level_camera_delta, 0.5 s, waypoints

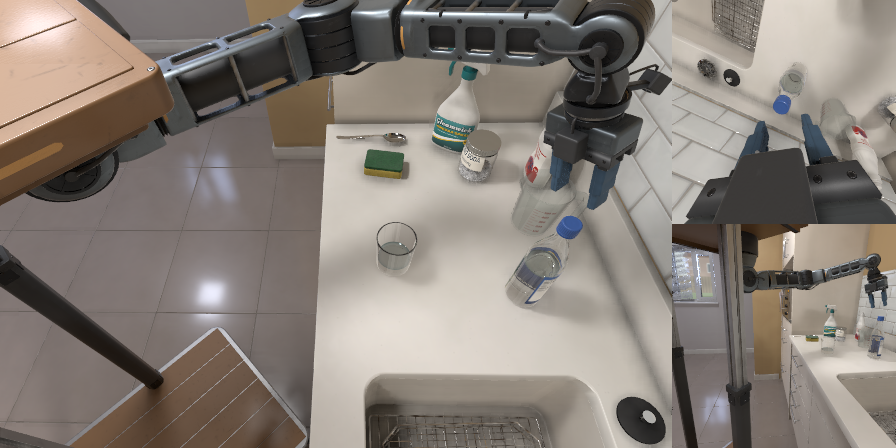R 340 447 390, 23 96 -16, -50 26 83, 48. Camera 1051, -2 80 60, 100 3 0

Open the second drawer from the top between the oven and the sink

R479519522454449466500
